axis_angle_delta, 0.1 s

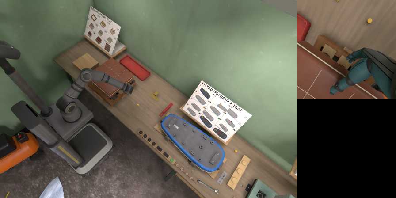R 514 -108 149, 27 89 -36, 0 -37 -93, 79, tips 13 -6 105, 18 86 105, 3 85 105. Base. Camera -87 -799 1515, 41 29 -86, 66 -75 7

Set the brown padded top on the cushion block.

position: -0.1 0.3 -0.2; rotation: 0.98 0.20 0.00 1.8; gripper: 7.5; thumb: 0.0 0.3 0.0; index: 0.0 -0.4 0.0; middle: 0.0 -0.3 0.0
base: 0.0 0.0 0.0
